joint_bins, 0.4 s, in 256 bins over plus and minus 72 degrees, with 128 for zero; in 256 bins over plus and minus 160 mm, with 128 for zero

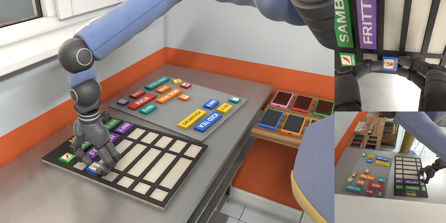R joints 45 88 -69 116 -70 -15 -19, 470 -638 27, 1 -6 -100, -70 71 -5, 32, tips 0 -28 159, 15 27 160, -15 27 160. Torso joints 788. Base. Camera 494 177 661, -26 -83 -49, -95 30 0

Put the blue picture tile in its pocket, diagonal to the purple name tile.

127 129 128 125 132 135 124 28 128 127 128 128 128 128 128 128 128 128 128 128 128
